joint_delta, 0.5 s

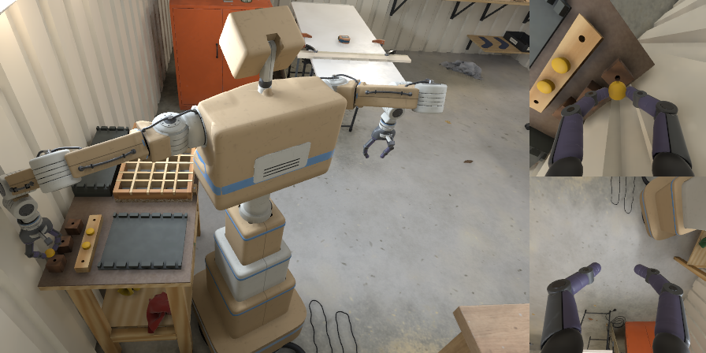R joints 73 145 -101 129 -65 -1 6, -31 -547 192, 0 0 -100, 41 91 0, 49, tips 0 -33 146, 0 33 147. L joints 96 95 -135 67 -53 14 2, 133 702 86, 0 0 -100, -43 91 0, 21, tips 0 19 146, 0 -19 146. Torso joints 627. Base. Camera -762 484 1137, 60 -40 -69, -49 -87 8

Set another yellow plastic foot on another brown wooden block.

R500500500500500500500501i500501500 L479489456506565518532485t500487495i500519493 B500500500
